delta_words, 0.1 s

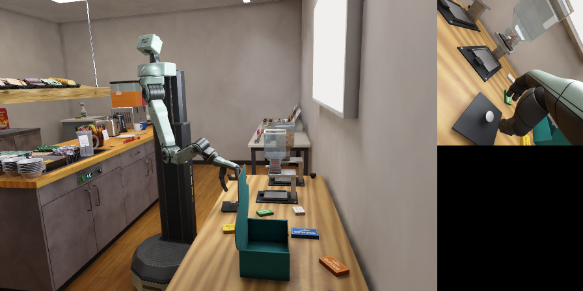R 52 497 1444, 14 94 -30, 98 -17 -8, 58, tips 19 17 148, 31 95 150, 8 94 150, -13 48 80. Base. Camera 607, -1 19 98, 100 4 0

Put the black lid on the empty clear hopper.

R left 6 down 23 tipleft 1t500500500i500499500m500500500r501500500 B500500500
